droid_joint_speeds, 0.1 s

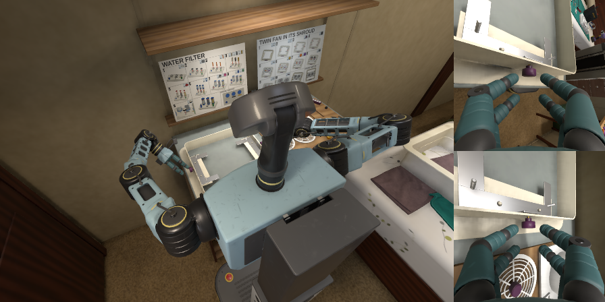R joints 64 96 -88 128 -111 25 -145, 456 -294 67, 61 36 -71, 77 -3 64, 30, tips 19 -24 132, 19 23 131, -19 23 131, -19 -23 131. L joints 75 23 -87 38 -55 105 -154, 497 150 59, -56 -51 -65, -77 3 64, 31, tips 19 24 131, 19 -24 131, -19 -23 131, -19 23 131. Torso joints 646. Base. Camera -188 204 828, 64 -27 -72, -44 -90 -6

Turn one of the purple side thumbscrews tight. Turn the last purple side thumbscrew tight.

[0.00, -0.02, 0.00, 0.00, -0.06, 0.03, 0.03, 0.73, 0.000, 0.000, 0.000, 0.000, 0.000, 0.000, 0.000, 0.000, 0.000, 0.000, 0.000, 0.000, 0.00, -0.01, 0.00, -0.01, 0.00, 0.00, 0.00, 0.73, 0.000, 0.000, 0.000, 0.000, 0.000, 0.000, 0.000, 0.000, 0.000, 0.000, 0.000, 0.000, 0.000, 0.000, 0.000, 0.00]
